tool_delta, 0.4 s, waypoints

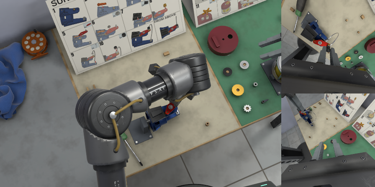R 360 1159 515, -71 71 -2, -2 1 100, 30. L 104 1192 383, 0 100 0, 60 0 80, 14. Base. Camera 1372, -1 95 31, 100 1 0

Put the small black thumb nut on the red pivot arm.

R500500500 L500501503500500500495 B500500500
